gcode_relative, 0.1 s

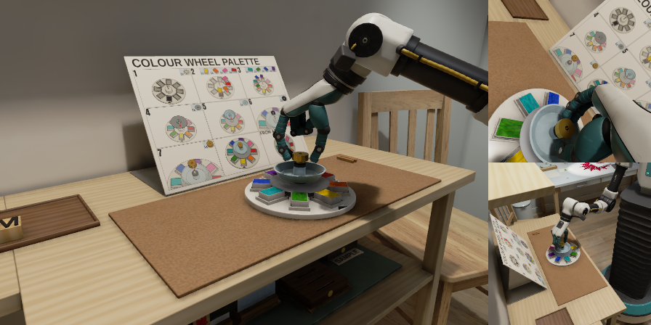R 495 -289 90, 0 -1 -100, 100 -3 0, 34, tips 14 22 124, 24 71 125, 6 71 125, -10 41 63, -22 40 57. Base. Camera 317 296 256, 43 -86 -29, -89 -45 -1

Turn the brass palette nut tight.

G91 G1 X0.0 Y0.0 Z0.0 A-0.1 B0.1 C11.1 S33.9
M100 (little) -0.3 0.0 1.6
